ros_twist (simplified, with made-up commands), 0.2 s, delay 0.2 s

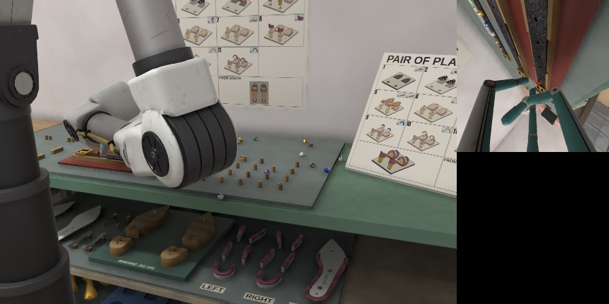R 396 137 55, 57 65 -51, -82 49 -30, 39, tips 0 -17 200, -38 -22 123, -15 8 200. Base. Camera -457 -575 361, 88 37 -30, 38 -93 -3

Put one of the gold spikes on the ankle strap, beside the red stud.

twist: {linear: {x: 0.070, y: -0.024, z: 0.013}, angular: {x: 0.56, y: 1.18, z: -1.07}}
gripper: {position: 0.039}
thumb: {thumb_x: 0.000, thumb_y: 0.000, thumb_z: 0.000}
index: {index_x: 0.000, index_y: 0.000, index_z: 0.000}
middle: {middle_x: 0.000, middle_y: 0.000, middle_z: 0.000}
cmd_vel: {linear: {x: 0.000, y: 0.000}, angular: {z: 0.00}}
